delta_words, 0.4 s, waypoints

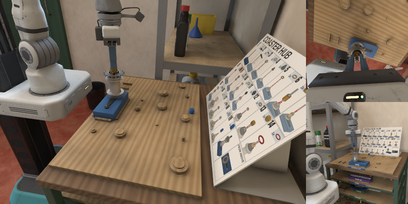R -122 219 588, 0 100 -1, 21 -1 -98, 16. Camera 1241, 2 52 85, 100 -4 0

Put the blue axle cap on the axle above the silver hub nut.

R up 1 open 15
